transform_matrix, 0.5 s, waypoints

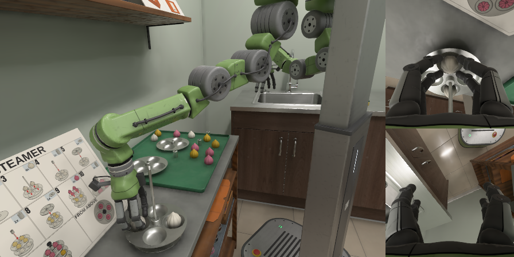R 410 -341 212, 0 0 -100, 0 100 0, 126, tips 18 -74 147, 18 74 147, -18 74 147, -18 -74 147. L 150 746 55, -7 -8 -99, 74 -67 0, 26, tips 19 21 145, 18 -21 147, -18 -21 146, -18 21 146. Base. Camera -345 974 490, 70 -63 -33, -69 -73 -5
right matrix: -1.000 0.000 -0.001 0.410 0.000 1.000 0.000 -0.341 0.001 0.000 -1.000 0.212; gripper: 0.126; thumb: 0.018 -0.074 0.147; index: 0.018 0.074 0.147; middle: -0.018 0.074 0.147; ring: -0.018 -0.074 0.147
left matrix: 0.668 0.741 -0.070 0.150 0.737 -0.672 -0.079 0.746 -0.106 0.001 -0.994 0.055; gripper: 0.026; thumb: 0.019 0.021 0.145; index: 0.018 -0.021 0.147; middle: -0.018 -0.021 0.146; ring: -0.018 0.021 0.146
base: 0.000 0.000 0.000

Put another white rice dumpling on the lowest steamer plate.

right matrix: -1.000 0.000 0.000 0.410 0.000 1.000 0.001 -0.341 0.000 0.001 -1.000 0.212
left matrix: 0.662 0.747 -0.070 0.160 0.742 -0.665 -0.078 0.736 -0.105 0.000 -0.995 0.103; gripper: 0.029; thumb: 0.019 0.022 0.146; index: 0.018 -0.022 0.146; middle: -0.018 -0.022 0.146; ring: -0.018 0.022 0.146
